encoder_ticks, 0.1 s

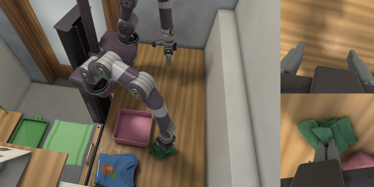R joints 10 48 36 73 -1 23 27, 479 -267 856, 1 -1 -100, -60 -80 0, 7. L joints 10 6 32 132 75 0 -71, 323 235 1004, 18 3 -98, 24 -97 1, 92. Torso joints 798. Base. Camera 525 -672 1957, -23 51 -83, 91 40 -1
2167,2590,2453,2874,2042,2313,2358,7,2162,2117,2409,3546,2898,2047,1240,92,798,0,0,2048

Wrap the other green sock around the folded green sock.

2168,2593,2453,2873,2046,2312,2356,6,2162,2117,2409,3546,2898,2047,1240,92,798,0,0,2048
